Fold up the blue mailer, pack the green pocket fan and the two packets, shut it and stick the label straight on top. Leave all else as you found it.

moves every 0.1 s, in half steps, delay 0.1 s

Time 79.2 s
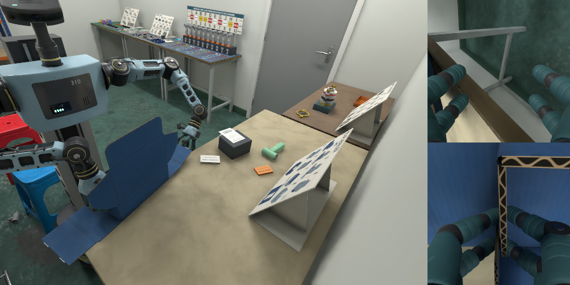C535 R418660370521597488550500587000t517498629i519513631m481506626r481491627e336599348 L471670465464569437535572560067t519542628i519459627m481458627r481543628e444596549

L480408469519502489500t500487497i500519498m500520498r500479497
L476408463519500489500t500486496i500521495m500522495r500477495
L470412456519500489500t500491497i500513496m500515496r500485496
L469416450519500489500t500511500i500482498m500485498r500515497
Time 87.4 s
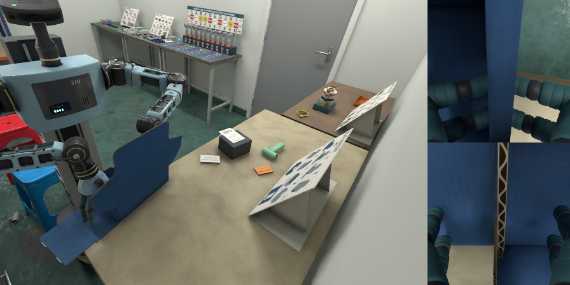C535 R418660370521597488550500587112t518434631i519566631m481565631r481435632e336599348 L448664420500600500553500585004t519510606i519490605m481490605r481510606e462598495

R492384498
R477384487506500498500
R442412465518502493500 L500498500
R409446443529506487500 L502498498500502500500
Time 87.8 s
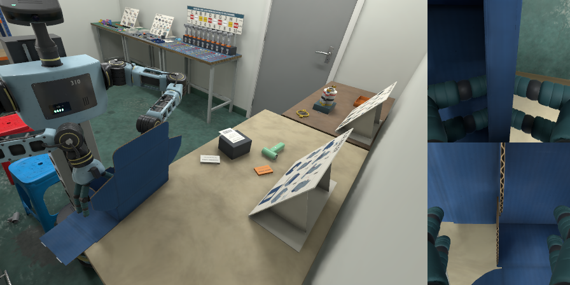C535 R417646370522597489550499587112t518434631i519566631m481565631r481434631e334593347 L448664421500600500553500585004t519510606i519491605m481490605r481510606e462598495

R382474426537508484500e328504489 L504498494500504500500
R370490417541508482500 L509498490500508500500
R368498413543508482500 L513498487500512500500
R372510413545508482500 L517498485500514500500
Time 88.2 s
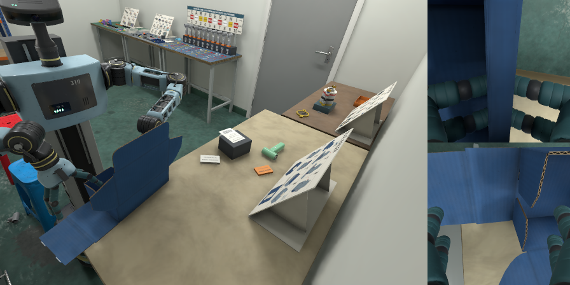C535 R403639360529596504552481583112t518434631i519566631m481566631r481434631e312593345 L448664420500600500554500584004t519510606i519491605m481490605r481510606e462598495

R382536412545508482500 L521498483500516500500
R398564411545508482500 L521498483500516500500
R416590412545508482500 L521498483500516500500
R432608414543510482500 L517500485500514500500
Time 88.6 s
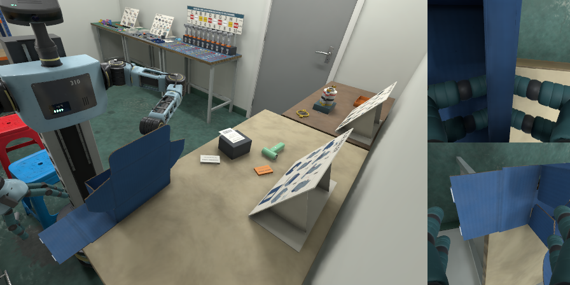C535 R385643347538589525552457574112t518434631i519566631m481566631r481434631e289594350 L451664417500600500561500580004t519510606i519491605m481490605r481510606e461598492

R442620417541510482500 L513500489
R448626419541510482500 L508500492498508500500
R450628423539510482500
R459630432535510484500e571564482 Lm500510493r500490492
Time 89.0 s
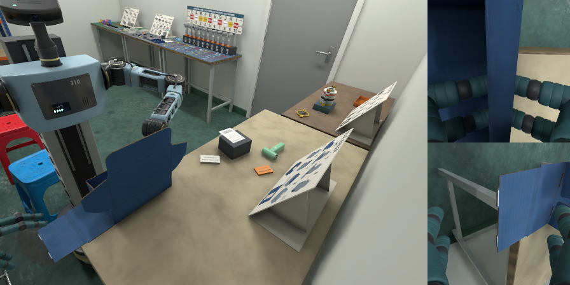C535 R375660335547576544550436559112t518434631i519566631m481566631r481434631e287598351 L454664415500600501565500576004t519510606i519491605m481490605r481510606e461598490

R478632453525506487500e583570486 L500502502
R505624478512504493500e583566492
R535594514
R556558541
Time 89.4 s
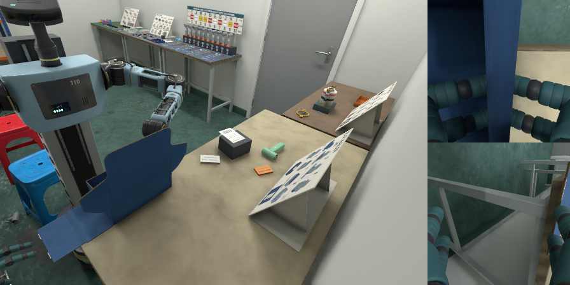C535 R371680326555564554546423545112t518434631i519566631m481566631r481434631e298608349 L454664414500600500566500575004t519510606i519491605m481491605r481510606e461598490

R561522555 L500500504
R553498555
R536490540
hold
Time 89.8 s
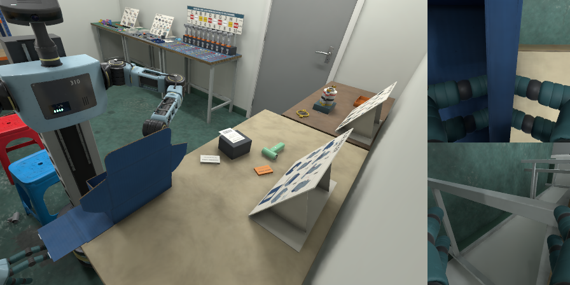C535 R379687332555564553546423545112t518434631i519566631m481566631r481434631e302612349 L454664415500600500566500575004t519510606i519491605m481491605r481510606e461598490

hold
hold
hold
hold
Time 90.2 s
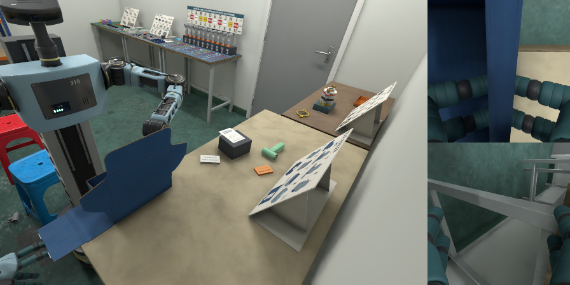C535 R382686334555564553546423545112t518434631i519566631m481566631r481434631e302611349 L454664415500600500566500575004t519510606i519491605m481491605r481510606e461598490

hold
hold
R500498504 L502500504
R502496504
hold
hold
R500498502
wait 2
R496488508500502500500t500508500i500491500m500492500r500509500
R493478512t500512500i500488500m500488500r500512500
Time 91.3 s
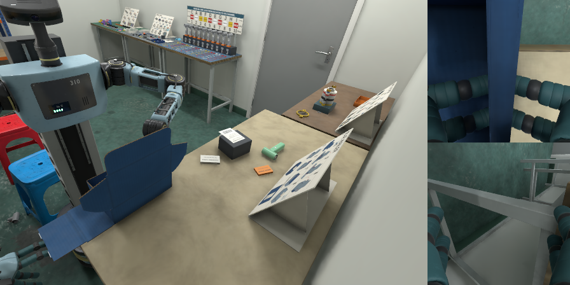C535 R382686335555564553546423545112t518434631i519566631m481565631r481434631e302611349 L454664415500600500566500575004t519510606i519491605m481491605r481510606e461598491

R493462510498502502500t500511500i500488500r500512500
R496450506498498504500t500510500i500489500m500490500r500511500
R500438502496494506500t500511500i500489500m500490500r500511500
R504428502494492508500t500511496i500489494m500490497r500511495
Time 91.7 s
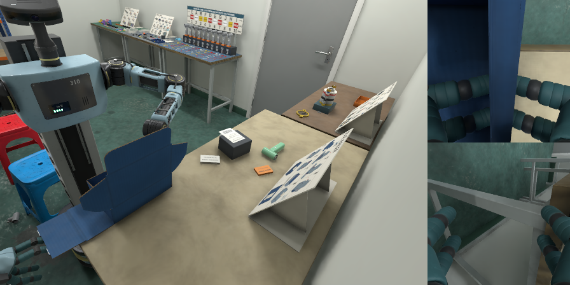C535 R381680335555565552547424545086t518449632i519551631m481552632r481449631e298609349 L454664415500600500566500575004t519511606i519491605m481491605r481510606e461598491

R508420504492490508500t500509493i500492495m500490493r500509493
R512414509489490509500t500505500i500491500m500491500r500509500
R515410515487492511500t500510499i500484497m500483501r500517498e492462496
R519408521487496513500t500515497i500477493m500476498r500524495e494462496
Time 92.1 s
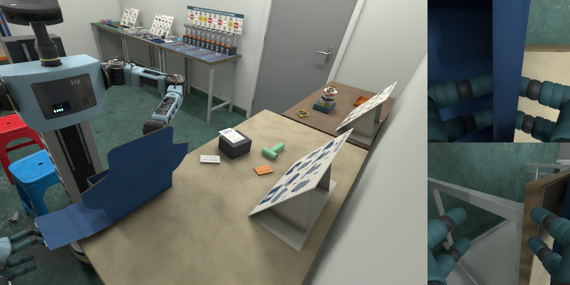C535 R382669336549570552548429551063t518460628i519538628m481540629r481460628e296604349 L454664415500600500566500575004t519511607i519491605m481491605r481510606e461598491

R523408527485498513500t500515495i500480492m500478496r500522493e496462496
R528408534485498515500t500508497r500513495
R534412540485498515500t500487500i500521502m500519497r500481501 Lt500495497i500508495m500510492r500489491
R538416544485500515500i500529503m500528497r500477502
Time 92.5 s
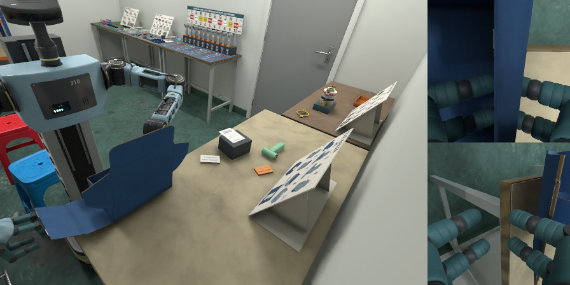C535 R386655339543577547553437557026t518475624i519517621m481517626r481482622e295598348 L454664415500600500566500575004t519511607i519491605m481491605r481510606e461598491

R544424548485500513500i500531502m500529496
R547430553485500511500i500522499m500512498
R551438557487500511500i500514498m500501500
R553444561487500511500m500496501
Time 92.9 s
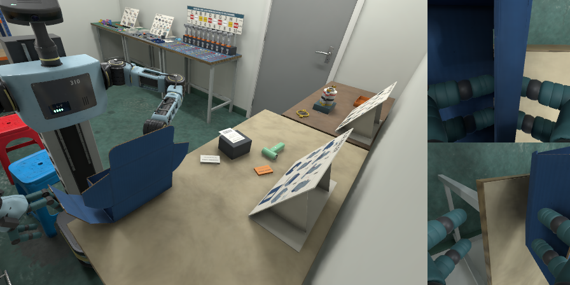C535 R392643346537584540557445561073t518460625i519549624m481545623r481460625e298595347 L454664415499600500566500575004t519511607i519491605m481491605r481510606e461598491

R555452561489500511500i500502499
R555460563489500509500i500500499
R553470561490500507500i500499500e563482489
R551480561490500507500i500498500e564480495
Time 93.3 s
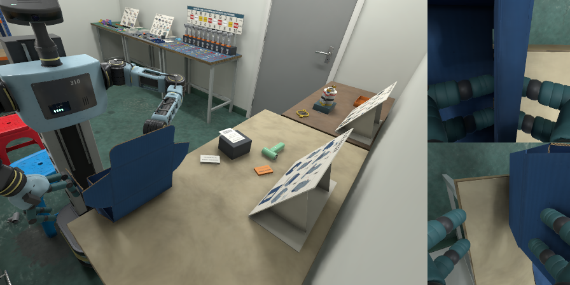C535 R400636355532588535560453564073t518460625i519549624m481541624r481460624e306593345 L454664415499600500566500575004t519511607i519491605m481491605r481510606e461598491

R549490557489500509500i500497500
R545500552489500509500i500496501
R540504546492500508500i500496501
R536506542492500506500i500496501
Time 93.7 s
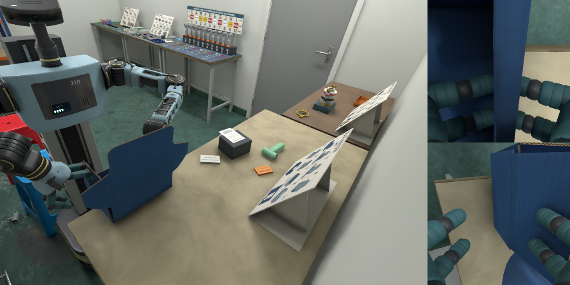C535 R408635363527591530562459567068t518460625i519544624m481541624r481460624e315590345 L454664415499600500566500575004t519511607i519491605m481491605r481510606e461598491

R532508540494500504500i500497501
R532510538494500504500
R530516536496500504500
R528522534496500504500
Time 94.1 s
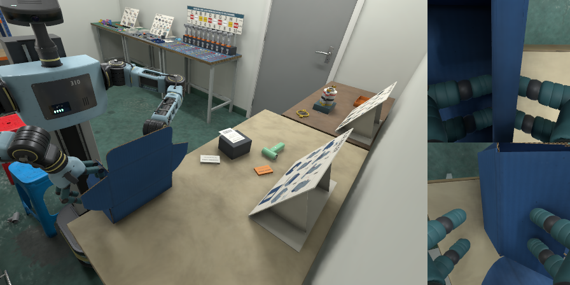C535 R413636369525593527563463568063t518460625i519539625m481540624r481460624e322589345 L454664415500600500566500575004t519511607i519491605m481491605r481510606e461598491

R525528529496500504500
R521532525494500504500i500503500
R517536521494500504500i500504500
R513538519496500504500
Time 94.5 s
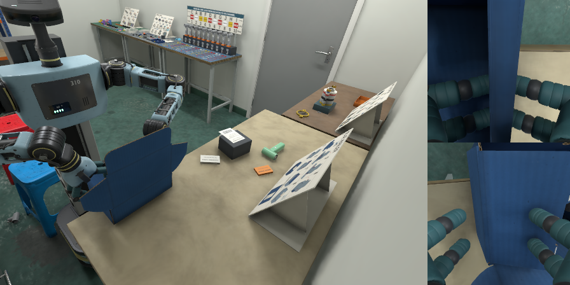C535 R417641373523594525564466569062t518460625i519538625m481540624r481460624e328590346 L454664415500600500566500575004t519511607i519491605m481491605r481510606e461598491

R509540514494500506500i500504500
R505538510492500508500i500504500
R504528506
hold
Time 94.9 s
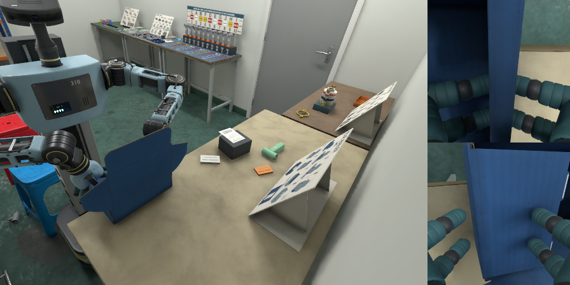C535 R418647375520596522565470570066t518460625i519542625m481541624r481460624e332592346 L454664415500600500566500575004t519511607i519491605m481491605r481510606e461598491

Ri500499500
hold
Ri500498500m500500501
hold
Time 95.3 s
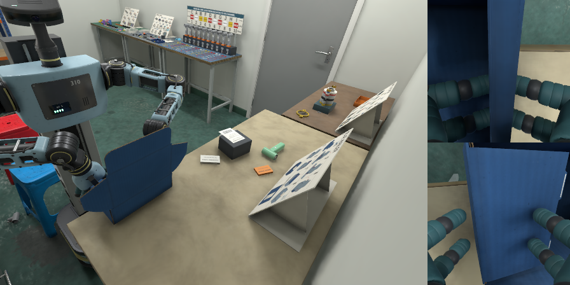C535 R418648375519596521565472571066t518460625i519542625m481540624r481460624e333592347 L454664415500600500566500575004t519511607i519491605m481491605r481510606e461598491

R500502502t500504494i500493493m500494493r500506493
R502512504494500504500t500505493
R502526504489498509500t500505493i500494493m500494493r500506493e528496507
R504536506485498513500t500506494i500494494m500494494r500506494
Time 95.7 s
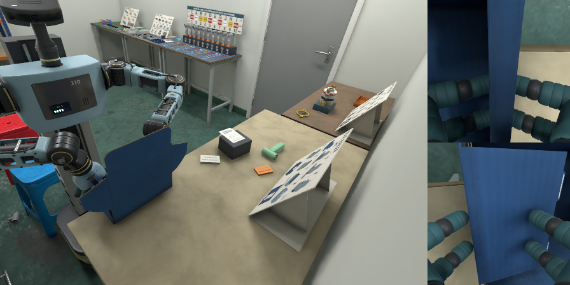C535 R419649375518596520565473571056t518464619i519536619m481536619r481465619e334592347 L454664415500600500566500575004t519511607i519491605m481491605r481510606e461598491

R504538506483498515500t500507494i500493494m500493494r500504496
R502540504483500515500t500499501i500494495m500494495r500498501
R500540502483500515500i500495496m500495496
R498540500485500513500t500503499i500498500m500497500r500504499
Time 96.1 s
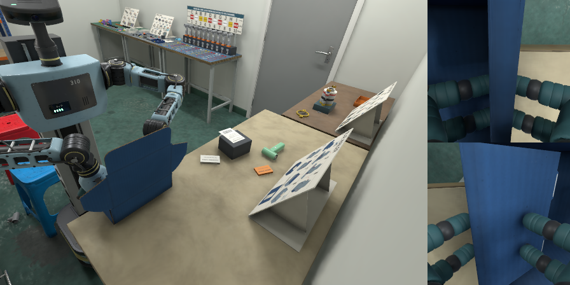C535 R419654375511599512566484573045t519467616i519529613m481529613r481467616e339592348 L454664415500600500566500575004t519511607i519491605m481491605r481510606e461598491

R494534498487500511500t500508496i500496500m500496500r500509496
R490530493490500507500
R490528493492500506500t500504498i500496499m500497499r500506498
R490526493494500506500i500496499m500497499
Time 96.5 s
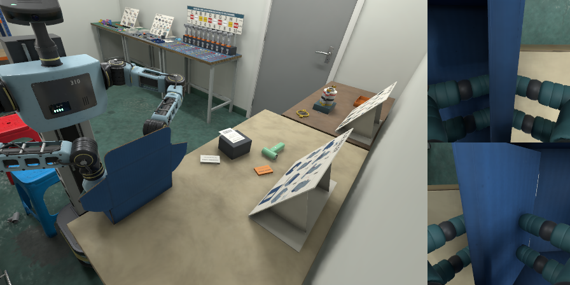C535 R418659374505600505567493574036t519473613i519525612m481525612r481472614e343592350 L454664415500600500566500575004t519511607i519491605m481491605r481510606e461598491

R490522491494500506500t500503498i500495497m500495497r500505497
R488518491t500504497m500496498r500506496
R488514491496500504500t500505496i500496497m500496497r500506495
R490510491496500504500t500505495i500496496m500495496r500506494
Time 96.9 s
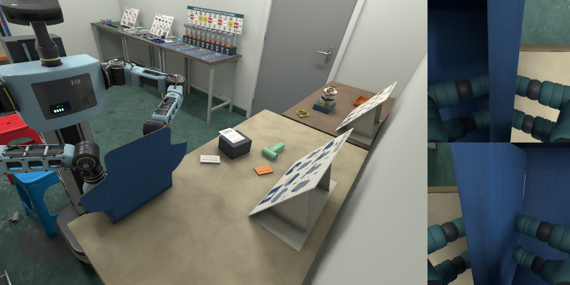C535 R417663373502600503567497574028t519476611i519521609m481521609r481478611e344593350 L454664415500600500566500575004t519511607i519491605m481491605r481510606e461598491

R492506494t500507496i500493496m500492496r500508495
Rt500506497i500493496r500507496
Rt500505498i500494497m500494497r500506497
Rt500504498i500494497m500494497r500506497
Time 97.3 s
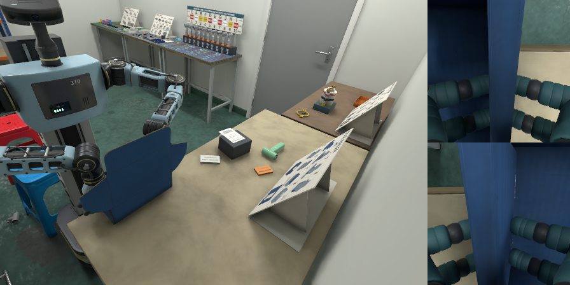C535 R416664372501600501567499574017t519483607i519516606m481516607r481484606e344594350 L454664415500600500566500575004t519511607i519491605m481491605r481510606e461598491

R498498502t500504498i500493497m500493496r500506497
Rm500493496r500507497
R496500500t500504498i500493497m500493496r500507496
R494502498r500507496
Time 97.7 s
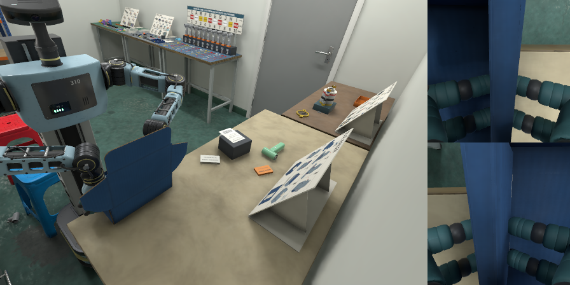C535 R416664372501600501567499574013t519485607i519514606m481514606r481485606e343594350 L454664415500600500566500575004t519511607i519491605m481491605r481510606e461598491

R494502498498500500500t500504498i500494497m500494497r500507496
R496502498498500502500m500494496
R496500498i500494496m500493496r500507495
Rt500503498i500494496
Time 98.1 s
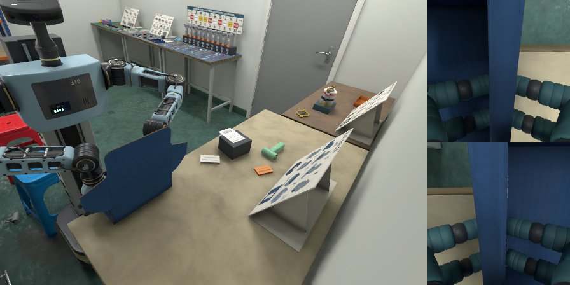C535 R415664372500600500567500574009t519487606i519512605m481512605r481487606e343594350 L454664415500600500566500575004t519511607i519491605m481491605r481510606e461598491

Rt500503497i500494496m500494496r500507495
Rt500503497
Rt500507497i500491496m500491496r500510495
Rt500507496r500510495
hold
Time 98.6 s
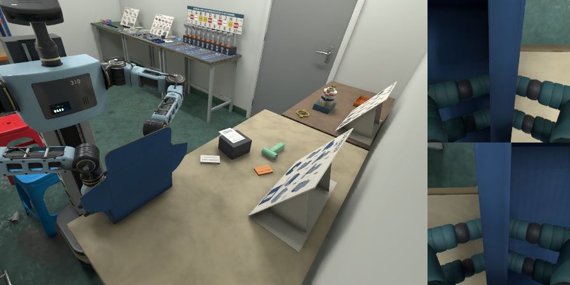C535 R415664371500600500567500574004t519489606i519509605m481509605r481489605e343594350 L454664415500600500566500575004t519511607i519491605m481491605r481510606e461598491

Rm500491494r500510494
Ri500491494r500510493
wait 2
R512500505 L510498505
R526500509 L524498507
R541500514 L541498512
R555500517 L555500515
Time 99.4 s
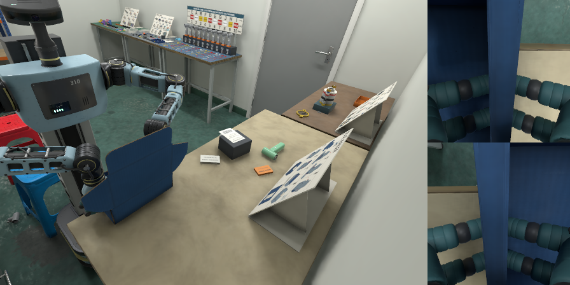C535 R417664371500600500567500574004t519489606i519509605m481509606r481490606e345594351 L455664415500600500566500575004t519511607i519491605m481491605r481510606e461598491

R565500519 L565500519
R573500520 L573500520
R577500522 L577500522
R579500522 L577500522
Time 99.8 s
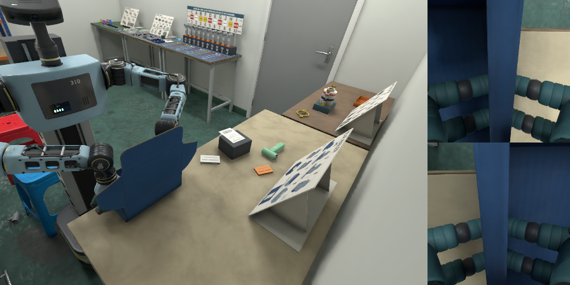C535 R426664374499600500567500574004t519489606i519509605m481509606r481490606e353595355 L465664418499600500566501575004t519511607i519491606m481491605r481510606e462598494

R575498522 L575498522
R569498520 L569498520
R561500517 L561500517
R549500515 L549500515
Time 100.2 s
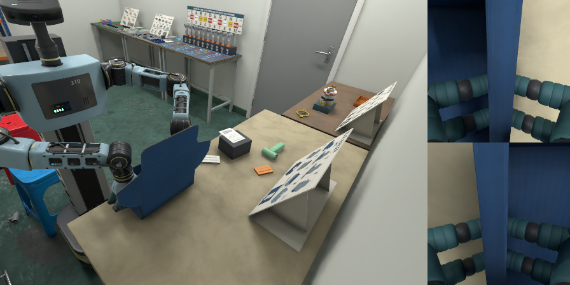C535 R438664377499600500567500574004t519489606i519509605m481509606r481490606e363597364 L477664421499600500566501575004t519511607i519491606m481491605r481510606e462598495

R532500510 L532500510
hold
hold
hold
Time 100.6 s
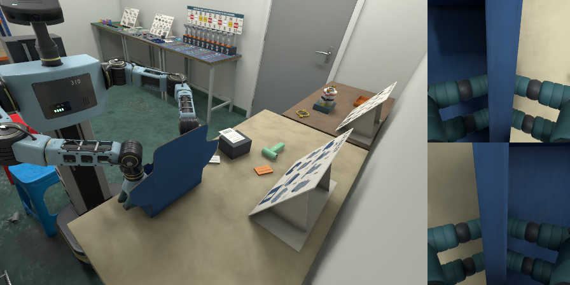C535 R444664379499600500567500574004t519489606i519509605m481509606r481490606e369598370 L483664423499600500566501575004t519511607i519491606m481491605r481510606e462598496

hold
hold
R496504498496500504500t500503498i500496497m500495497r500505497 L502504504506500494500t500497498i500504497m500505496r500494495
R494508496489500509500t500500501i500500501m500501500r500501500 L504508506511500491500t500500501i500500501m500501500r500501500
R490514491483500515500t500498500i500502500m500502500r500498500 L507514510517500485500t500502500i500498500m500498500r500502500
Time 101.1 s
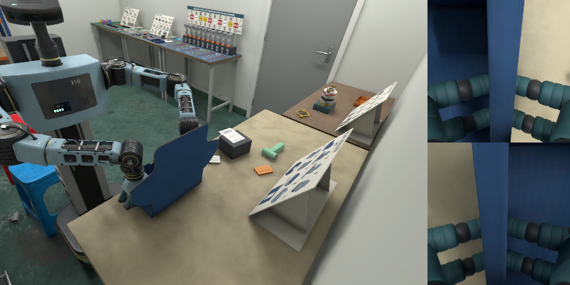C535 R444664379499600499567501574004t519489606i519509605m481509606r481489606e369598370 L483664423501600501566499575004t519511607i519490606m481490605r481510606e462598495

R487520487477500521500t500496500i500504500m500504500r500496500 L511518513521500481500t500504500i500496500m500496500r500504500e495496472
R485526485477500521500t500489501i500511501m500511501r500489501 L513524515521500481500t500511500i500489501m500489501r500511501e495498472
R487524485481500517500t500489502i500514503m500514503r500488503 L513524515519500483500t500512501i500486502m500487503r500512502e495500476
R489522489487500511500t500492502i500514503m500514503 L507522510513500487500t500509502i500487503m500487504r500509503e497502480
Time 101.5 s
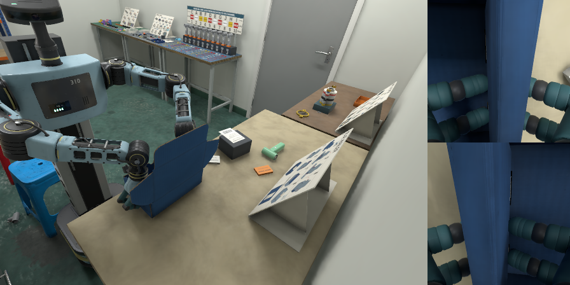C535 R443667377490599489566515573019t519482607i519517606m481517607r481483607e373598375 L485666424509599511566485574020t519518607i519482606m481482606r481517607e461598492

R492522494i500512503m500510503 L504522508i500489503m500489503r500505502
Rt500498501i500503501m500502501 Li500497502m500497502
Ri500501501m500500501 L502522504i500499501m500500501
L502522504502500500500
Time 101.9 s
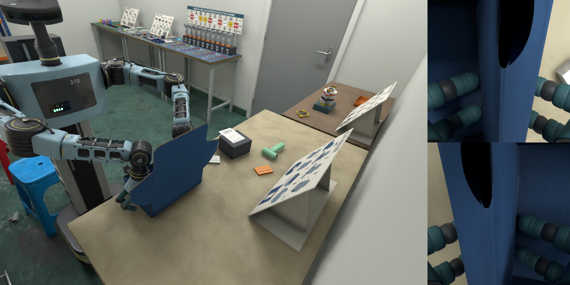C535 R442667377486598485566520573033t519476609i519525609m481525609r481476609e375599379 L486667425514598515565480574033t519524609i519475609m481475609r481524609e461597489

Ri500500501
hold
Ri500499500
hold
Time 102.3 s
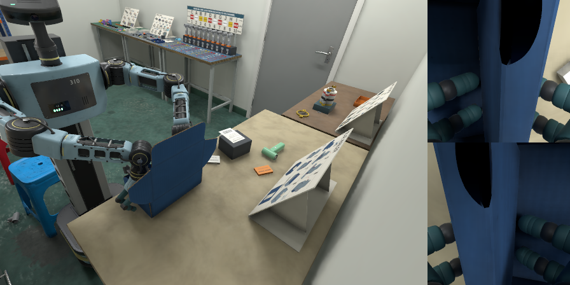C535 R442667377486598485566520573033t519475609i519525610m481525610r481476609e375599379 L485667425513598515565480574034t519524609i519475609m481475610r481524609e461597489

hold
hold
R502492500510500493500e485488475 L498492498491500510500
R508464506519500483500e474476455 L492464492481500517500
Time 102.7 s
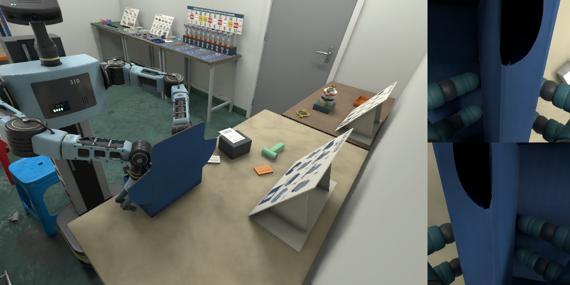C535 R442667377486598485566520573033t519475609i519525610m481525610r481476609e375599379 L485667425513598515565480574034t519524609i519475609m481475610r481524609e461597489

R511428511525500477500e463462442 L489428487475500523500
R509392512525500475500e463450444 L485392487473500523500
R501370512519500481500 L484370493481500517500
R498364508 L488364497
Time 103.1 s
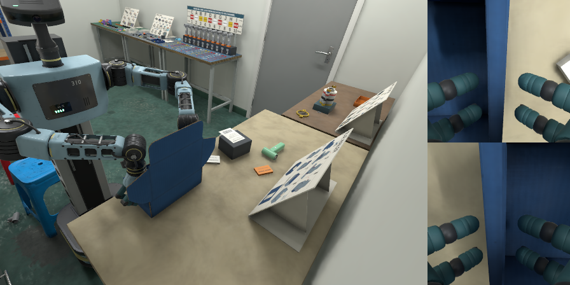C535 R445657378497600496567505574033t519475609i519524610m481525610r481476609e371594371 L484657423503600503566496575034t519524609i519475609m481475610r481524609e462595494

R498366504 L494364498
R500374500 L498372498
R498406500 L498406500
L496444500
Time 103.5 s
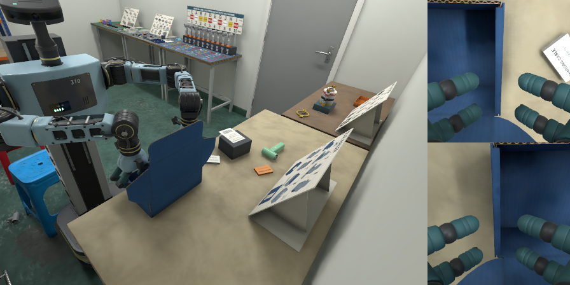C535 R445637379501600500567500574033t519475609i519524610m481525610r481476609e368585369 L484637423500600500566500575034t519524609i519475609m481475610r481524609e462588496

R496476502
hold
hold
hold
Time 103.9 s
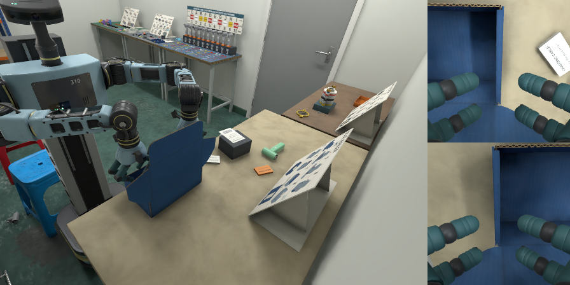C535 R445632379500600500567500574033t519475609i519524610m481525610r481476609e368583369 L483632423499600500566500575034t519524609i519475609m481475610r481524609e462586496

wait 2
R494500500
L496500500
R494500498
hold
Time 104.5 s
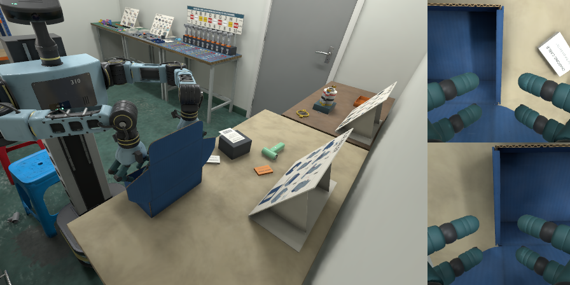C535 R445632379500600500567500574033t519475609i519524610m481525610r481476609e368583369 L483632423499600500566500575034t519524609i519475609m481475610r481524609e462585496

L496498500
L496498500
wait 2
Lt500502503i500499503m500498502r500502503
R496500502 Lt500511512i500490512m500490512r500511513
Lt500524520i500475520m500475520r500526521
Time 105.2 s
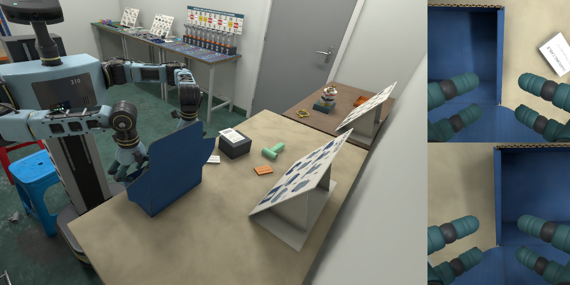C535 R444632379500600500567500574033t519475609i519524610m481525610r481476609e368583369 L483632422499600500566500575034t519525610i519475610m481475610r481524609e462586496

Lt500532518i500466518m500465518r500535518
Lt500529510i500470511m500470511r500530511
Li500484504m500483504r500517504
Lt500508499i500491500m500491500r500509500
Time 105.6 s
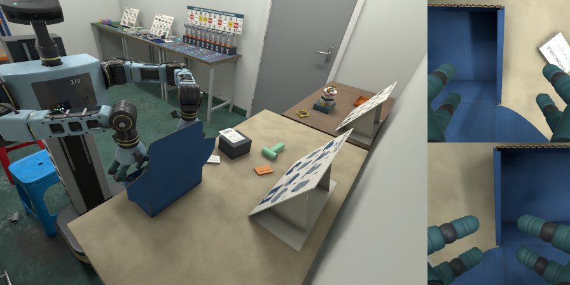C535 R444632379500600500567500574033t519475609i519524610m481525610r481476609e368583369 L483632422499600500566500575099t519558632i519443631m481443631r481557631e462586496

Lt500502499
hold
Rt500498503i500502502m500502502r500498503
Rt500489513i500511512m500510512r500489513
Rt500476520i500526520m500525520r500474521
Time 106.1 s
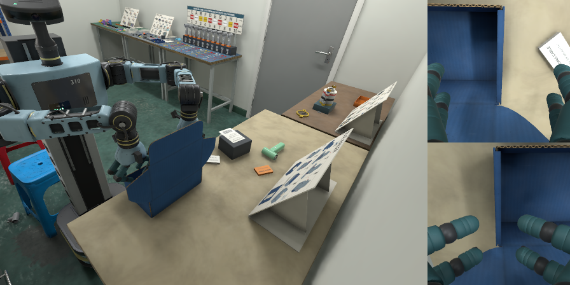C535 R444632379500600500567500574034t519475610i519525610m481525610r481476609e368583369 L483632422499600500566500575112t519566631i519435631m481434631r481566631e462586496

Rt500469518i500535519m500534519r500465519
Rt500471509i500530511m500530511r500470511
Ri500516503m500517503r500484503
Ri500509500m500509500r500491500
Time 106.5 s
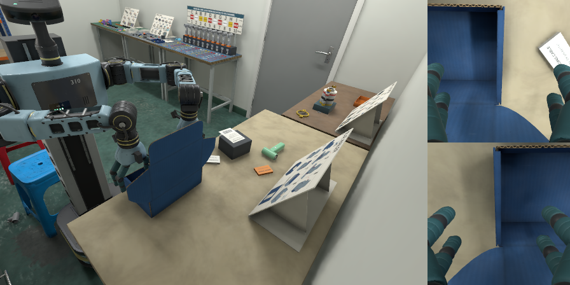C535 R444632379500600500567500574099t519442632i519558631m481557632r481443632e368583369 L483632422499600500566500575112t519566631i519434631m481434631r481566631e462586496

Rm500504499r500496499
Rt500499500
R475498489t500511500i500489500m500489500r500511500e481494481 L513500517500486500500t500494500i500505500m500505500r500495500
R436498469496498496500i500488500r500512500e441490443 L542502546500460500500
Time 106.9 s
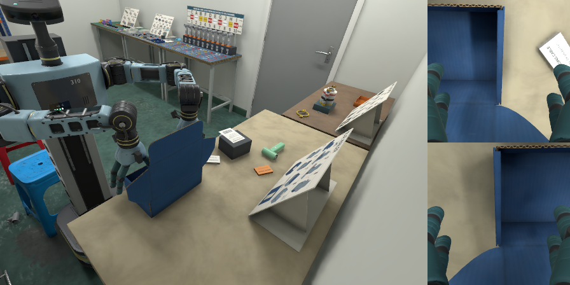C535 R444632379500600500567500574112t519434631i519566631m481566631r481435631e368583369 L483632422499600500566500575112t519566631i519434631m481434631r481566631e462586496

R398498451494498494500t500510499m500489499r500511499e402490415 L570504574500434498500t500496500m500505500r500495500
R373496439492498492500t500510499i500491499m500490499r500510499e371496403 L587506593500418498500t500497501i500505501m500505501r500495501
R361496435492498492500t500511500i500490500m500490500r500511500e362496413 L593506601500412498500t500501500i500501500m500501500r500499500
R357496435492498492500t500512500i500489499m500488500r500512500 L597508603500410498500t500501500
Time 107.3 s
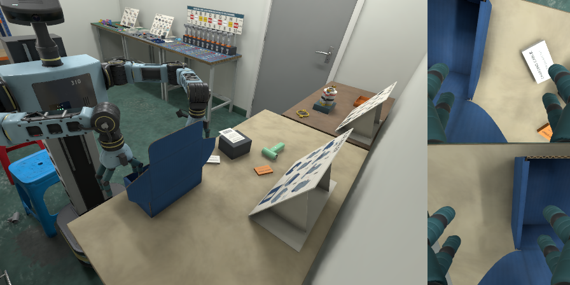C535 R433632373504600497566500575090t519448631i519554632m481552631r481448631e356581358 L492633431500600500544500590104t519560631i519440631m481440631r481560631e462586501

R379498446494498494500t500512500i500489500m500488500r500512500 L582506588500424498500
R420500464t500511500i500489500m500489500r500512500 L553504559500450498500
R457500482t500505500i500489500m500495500r500505500
Rt500504500i500495500m500495500r500505500
